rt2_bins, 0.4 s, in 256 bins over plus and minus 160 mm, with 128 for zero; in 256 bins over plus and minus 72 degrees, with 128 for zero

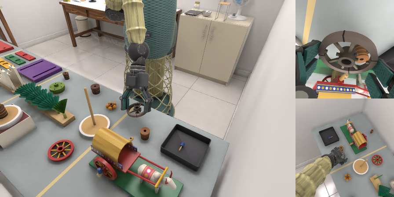R 802 11 91, 57 1 -82, 27 94 19, 89. Camera 1322 96 581, -77 -6 -64, -8 100 2

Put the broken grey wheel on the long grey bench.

0 123 127 95 113 135 155 74
